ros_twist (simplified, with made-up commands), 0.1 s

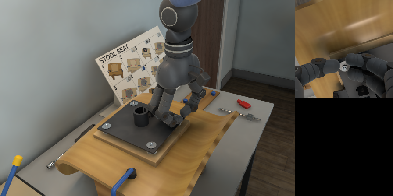R 399 -583 230, -1 0 -100, 96 28 -1, 10, tips 0 -18 159, 15 12 158, -15 17 160. Base. Camera 601 -107 625, -21 -81 -54, -95 29 -7

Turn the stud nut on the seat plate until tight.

twist: {linear: {x: -0.014, y: -0.008, z: -0.004}, angular: {x: 0.05, y: 0.01, z: 1.78}}
gripper: {position: 0.011}
thumb: {thumb_x: 0.000, thumb_y: 0.000, thumb_z: 0.000}
index: {index_x: 0.000, index_y: 0.000, index_z: 0.000}
middle: {middle_x: 0.000, middle_y: 0.000, middle_z: 0.000}
cmd_vel: {linear: {x: 0.000, y: 0.000}, angular: {z: 0.00}}
